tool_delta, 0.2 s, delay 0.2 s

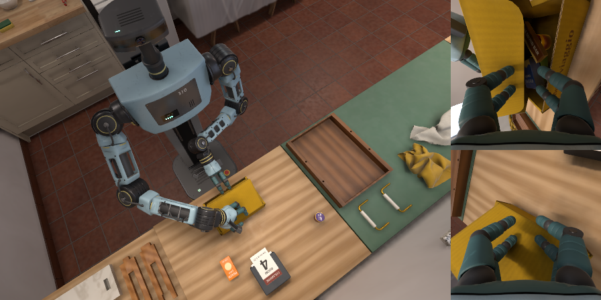R -21 980 137, 52 84 14, -45 41 -79, 30, tips 18 -23 131, 19 23 131, -19 23 131, -19 -23 131. L -89 976 261, 44 57 -69, -31 82 48, 35, tips 18 26 131, 19 -25 131, -19 -25 131, -19 26 131. Base. Camera 1104, -8 91 41, 100 8 0

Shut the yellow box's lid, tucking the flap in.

R486496503492521485501t500500500i500500500m500500500r500501500 L500527505500500500502t500500500i500499500m500500500r500501500 B500500500
